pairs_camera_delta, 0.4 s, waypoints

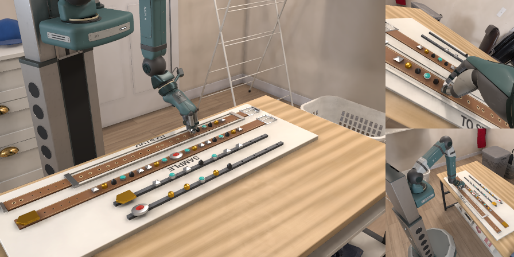R -5 -1 1319, 18 80 57, 61 36 -71, 4, tips 15 33 125, 16 60 126, 7 44 68. Base. Camera 1382, 0 -88 -47

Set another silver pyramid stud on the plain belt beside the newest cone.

position x=-1 y=+5 z=+3 rotation rx=-0.1 ry=+0.0 rz=+0.1 grip=-4 thumb thumb_x=+1 thumb_y=+5 thumb_z=-1 index index_x=+0 index_y=-4 index_z=-2 middle middle_x=+0 middle_y=+0 middle_z=+1 | base forward=+0 left=+0 turn_left=+0.0
